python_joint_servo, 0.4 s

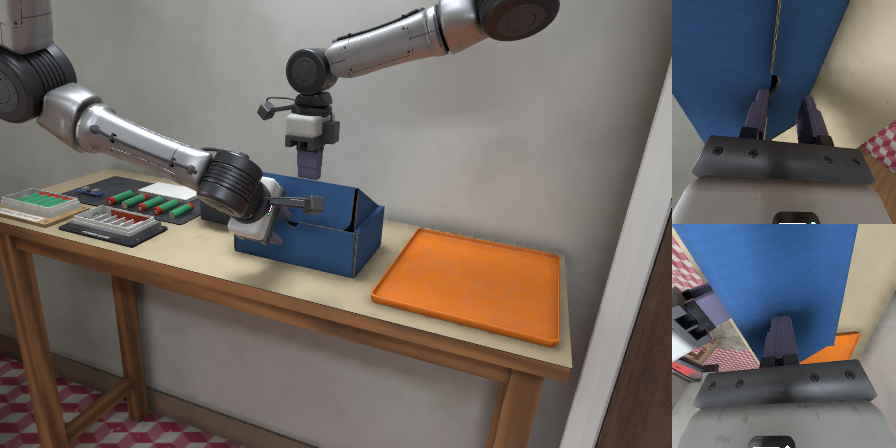R joints 59 10 -109 91 57 -70 2, 366 29 978, -1 0 -100, 100 0 -1, 0. L joints 8 23 -84 96 -41 -73 7, 281 53 898, 77 0 -64, -64 0 -77, 37. Torso joints 623. Base. Camera -431 -326 1228, 87 33 -37, 37 -93 5
right.servo_j([1.030, 0.177, -1.896, 1.596, 0.996, -1.214, 0.042])
right.gripper.move(0.000)
left.servo_j([0.144, 0.404, -1.459, 1.673, -0.718, -1.274, 0.119])
left.gripper.move(0.037)
torso.move(0.623)
base.move(0.000, 0.000, 0.000)

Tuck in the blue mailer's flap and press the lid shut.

right.servo_j([0.977, 0.155, -1.943, 1.545, 0.939, -1.164, 0.065])
left.servo_j([0.096, 0.465, -1.476, 1.811, -0.773, -1.350, 0.097])
left.gripper.move(0.024)
